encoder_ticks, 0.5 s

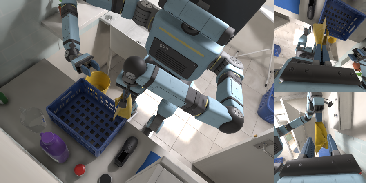R joints 102 67 -117 115 45 49 -136, 531 -239 1373, 17 93 34, 98 -18 0, 40. L joints 107 10 -82 82 -72 103 -95, 560 -30 1447, -5 0 -100, 17 -99 -1, 2. Torso joints 487. Camera 935 116 2107, -52 -15 -84, -56 80 20
3208,2814,713,3356,2554,2604,498,40,3265,2165,1114,2982,1234,3225,970,2,487

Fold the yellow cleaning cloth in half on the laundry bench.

3208,2813,713,3355,2555,2603,498,40,3289,2168,1085,2990,1254,3202,823,0,486
